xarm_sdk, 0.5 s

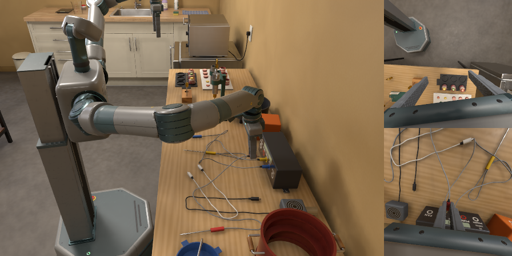R 684 -401 100, 14 -3 -99, 18 98 0, 11. L 444 573 342, 0 0 -100, 0 100 0, 128. Base. Camera 230 -1222 814, 20 81 -55, 97 -23 1
right.set_servo_cartesian([684.2, -400.6, 99.7, -179.8, 8.0, 169.5])
right.set_gripper_position(74)
left.set_servo_cartesian([444.1, 573.2, 341.7, -180.0, -0.1, -180.0])
left.set_gripper_position(850)
base.move(0.0, 0.0, 0.0)

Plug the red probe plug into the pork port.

right.set_servo_cartesian([731.2, -333.2, 55.2, -180.1, 8.9, 168.4])
right.set_gripper_position(2)
left.set_servo_cartesian([444.3, 573.6, 341.5, -180.0, -0.1, -180.0])
base.move(0.1, 0.1, 0.0)
